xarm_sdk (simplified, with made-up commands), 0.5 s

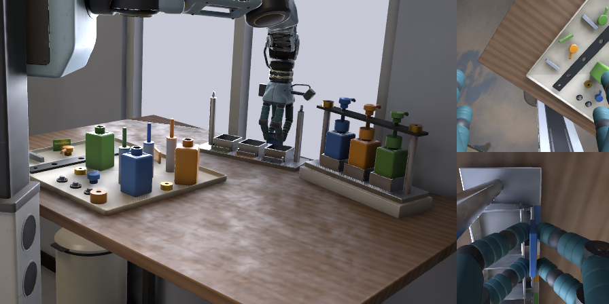R 508 -492 81, -6 2 -100, -92 38 6, 1, tips 19 -8 131, 19 9 131, -19 9 131, -19 -9 131. L 472 144 356, 0 0 -100, 0 -100 0, 112, tips 19 66 131, 19 -66 131, -19 -66 131, -19 66 131. Base. Camera -1052 -500 478, 96 8 -28, 9 -99 6
right.set_servo_cartesian([507.9, -491.7, 80.6, 176.5, -0.4, -112.4])
right.set_gripper_position(11)
right.move_thumb(18.6, -8.3, 130.9)
right.move_index(18.6, 9.3, 130.8)
right.move_middle(-18.6, 8.7, 130.8)
right.move_ring(-18.6, -9.1, 130.7)
left.set_servo_cartesian([471.8, 143.9, 355.6, -180.0, 0.1, 0.0])
left.set_gripper_position(850)
left.move_thumb(18.6, 66.1, 131.0)
left.move_index(18.6, -66.1, 131.0)
left.move_middle(-18.6, -66.1, 131.0)
left.move_ring(-18.6, 66.1, 131.0)
base.move(0.0, 0.0, 0.0)

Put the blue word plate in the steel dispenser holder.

right.set_servo_cartesian([479.1, -466.5, 71.2, 178.4, -0.9, -111.3])
right.set_gripper_position(0)
right.move_thumb(18.6, -3.2, 128.8)
right.move_index(18.6, -1.4, 126.1)
right.move_middle(-18.6, -1.6, 126.2)
right.move_ring(-18.6, -1.0, 127.7)
left.set_servo_cartesian([471.6, 143.8, 355.5, -180.0, 0.1, 0.0])
base.move(0.1, 0.0, 0.0)
